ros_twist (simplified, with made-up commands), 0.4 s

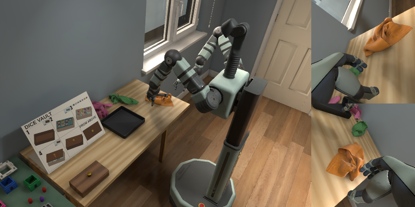R 411 -144 125, 0 2 -100, 94 35 1, 48, tips 12 9 104, 18 70 106, 3 70 105, -10 70 102. L 485 115 121, 0 1 -100, -71 70 0, 48, tips 13 -9 104, 20 -70 106, 5 -70 105, -9 -34 55. Base. Camera -263 1276 1194, 41 -67 -62, -82 -57 8

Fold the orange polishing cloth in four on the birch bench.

right_twist: {linear: {x: 0.010, y: 0.020, z: -0.024}, angular: {x: 0.00, y: 0.01, z: -0.40}}
right_gripper: {position: 0.041}
right_thumb: {thumb_x: 0.000, thumb_y: 0.005, thumb_z: 0.000}
right_index: {index_x: 0.000, index_y: -0.003, index_z: 0.000}
right_middle: {middle_x: 0.000, middle_y: -0.006, middle_z: 0.000}
right_ring: {ring_x: 0.000, ring_y: -0.004, ring_z: 0.000}
left_twist: {linear: {x: 0.055, y: -0.057, z: -0.020}, angular: {x: 0.00, y: 0.01, z: -0.26}}
left_gripper: {position: 0.042}
left_thumb: {thumb_x: 0.000, thumb_y: -0.003, thumb_z: 0.000}
left_index: {index_x: 0.000, index_y: 0.002, index_z: 0.000}
left_middle: {middle_x: 0.000, middle_y: 0.002, middle_z: 0.001}
left_ring: {ring_x: 0.000, ring_y: 0.000, ring_z: 0.002}
cmd_vel: {linear: {x: 0.000, y: 0.000}, angular: {z: 0.000}}
